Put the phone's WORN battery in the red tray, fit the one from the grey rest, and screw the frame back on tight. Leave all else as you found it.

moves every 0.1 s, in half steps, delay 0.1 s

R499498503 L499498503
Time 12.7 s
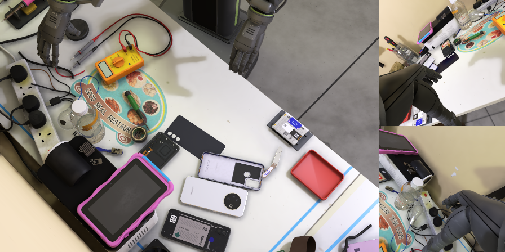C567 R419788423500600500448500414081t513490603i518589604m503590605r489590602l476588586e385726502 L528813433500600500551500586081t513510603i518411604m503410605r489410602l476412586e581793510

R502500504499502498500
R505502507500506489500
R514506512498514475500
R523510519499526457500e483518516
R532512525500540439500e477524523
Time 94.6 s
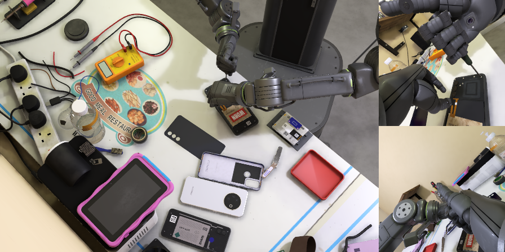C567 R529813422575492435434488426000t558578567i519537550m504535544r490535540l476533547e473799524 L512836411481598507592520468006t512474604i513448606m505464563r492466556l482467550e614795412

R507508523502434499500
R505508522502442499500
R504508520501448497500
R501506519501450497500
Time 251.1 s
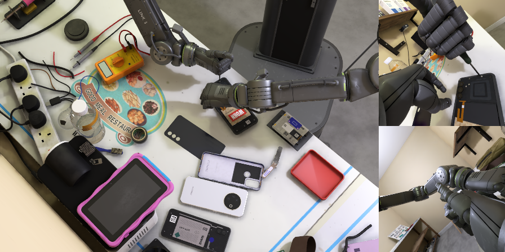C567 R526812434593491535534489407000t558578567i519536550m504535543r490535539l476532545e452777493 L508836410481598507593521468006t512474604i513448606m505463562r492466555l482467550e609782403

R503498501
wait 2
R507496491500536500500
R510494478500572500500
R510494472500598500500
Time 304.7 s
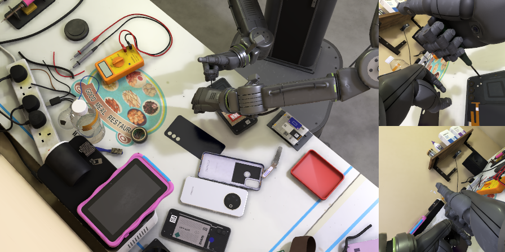C567 R506814411478492403403488523000t558578567i519536550m504535543r490535539l477532544e519817518 L502836406480598507592521468006t513474605i513447605m505463562r492466555l482467550e602781404

R517506504498452501500
R517506504498452501500
R518506506498452501500
R516506508497450499500 L501498502
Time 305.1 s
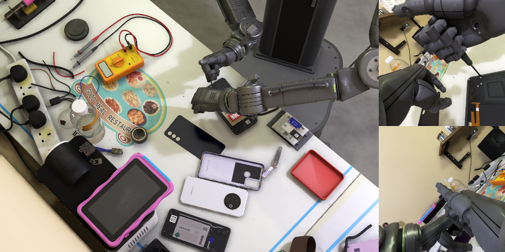C567 R510814411505492400401488496000t558578567i519536550m504535543r490535539l477532544e506815524 L502836406480598507592521468006t513474605i513447605m505463562r492466555l482467550e602781404

R516506508497450499500
R515506511497450499500
R515506511497452499500
R514506512497452499500
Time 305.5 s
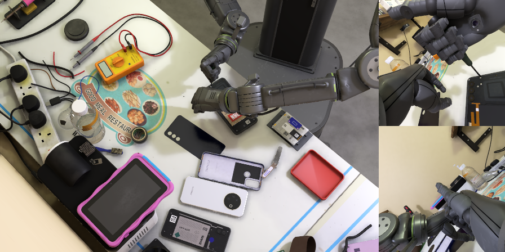C567 R514814412533492406406488468000t558578567i519536550m504535543r490535539l477532544e492810527 L502836407480598507592521468006t513474605i513447605m505463562r492466555l482467550e602781403

R514506512497452499500
R512506514497450499500
R512506514497450499500
R511506515499450498500
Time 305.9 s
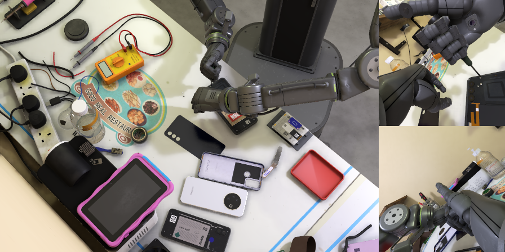C567 R517814414558492419419488443000t558578567i519536550m504535543r490535539l477532544e478803526 L502836407480598507592521468006t513474605i513447605m505463562r492466555l482467550e602781403

R511506515499450498500
R509506516499450498500
R507506517499450498500
R507506517499452498500
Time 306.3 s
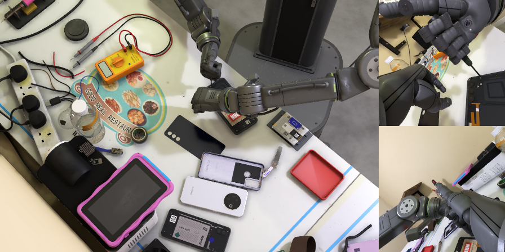C567 R519814417579492439438488422000t558578567i519536550m504535543r490535539l477531544e465794520 L502836407480598507592521468006t513474605i513447605m505463562r492466555l482467550e602781403

R505506517499452498500
R503506518499450498500
R503506518499450498500
R501506519499450498500
